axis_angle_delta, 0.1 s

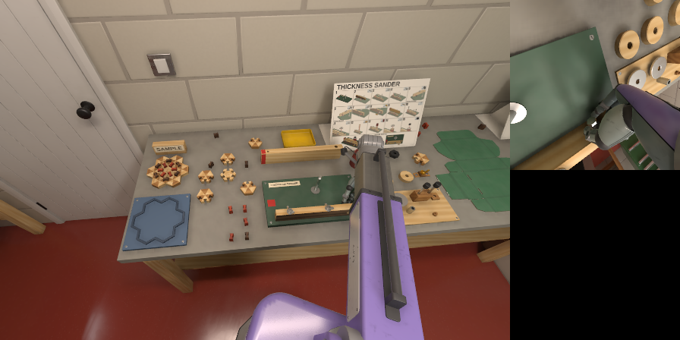R 562 14 46, -75 32 -59, 29 -64 -71, 5, tips 15 31 122, 15 65 123, 7 36 87, -9 32 79, -18 32 70. Base. Camera 27 196 829, 57 20 -80, 33 -94 0

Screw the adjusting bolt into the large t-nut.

position: 0.0 0.0 0.0; rotation: -0.97 -0.23 0.00 0.5; gripper: 0.0; thumb: 0.0 0.6 -0.2; index: 0.1 -0.5 -0.1; middle: 0.0 0.0 -0.1; ring: 0.0 -0.1 -0.2; little: 0.0 0.0 -0.1
base: 0.0 0.0 0.0
